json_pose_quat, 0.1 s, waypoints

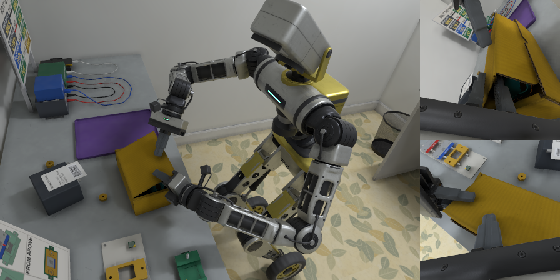R 498 -10 138, 48 43 -76, 67 -75 0, 0. L 517 59 107, 42 -89 -18, -36 2 -93, 17. Base. Camera 664 689 817, -33 -68 -66, -92 38 7
{"right": {"position": [0.498, -0.010, 0.138], "rotation": [0.124, -0.877, -0.334, -0.322], "gripper": 0.000}, "left": {"position": [0.517, 0.059, 0.107], "rotation": [0.035, -0.287, 0.713, -0.639], "gripper": 0.017}, "base": [0.000, 0.000, 0.000]}

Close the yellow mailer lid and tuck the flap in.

{"right": {"position": [0.498, -0.011, 0.136], "rotation": [0.123, -0.878, -0.334, -0.320]}, "left": {"position": [0.518, 0.060, 0.108], "rotation": [0.033, -0.287, 0.714, -0.638], "gripper": 0.016}, "base": [0.000, 0.000, -0.001]}
